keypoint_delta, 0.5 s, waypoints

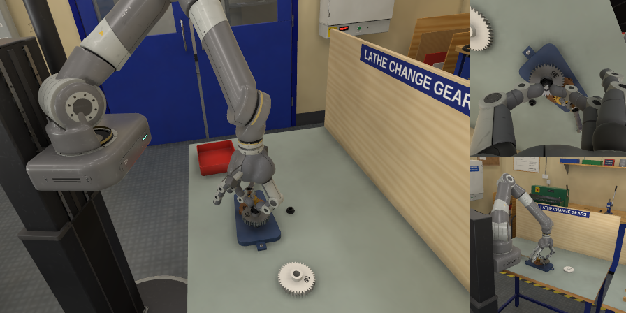R 7 540 643, 0 100 0, -80 0 59, 10, tips 0 -20 158, 30 104 172, 0 13 160, -30 106 171. Base. Camera 619, -4 51 86, 100 9 0

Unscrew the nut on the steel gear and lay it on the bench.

R500500498494500525505500473t500504498i500491504m500492496r500492504
